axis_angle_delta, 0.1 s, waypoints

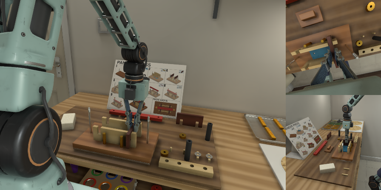R 431 -69 103, -1 0 -100, 0 -100 0, 11. Base. Camera -159 -254 466, 91 23 -35, 26 -97 3

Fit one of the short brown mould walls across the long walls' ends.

position: 0.0 0.0 -0.5; rotation: 0.85 -0.42 -0.32 0.6; gripper: 0.0
base: 0.0 0.0 0.0
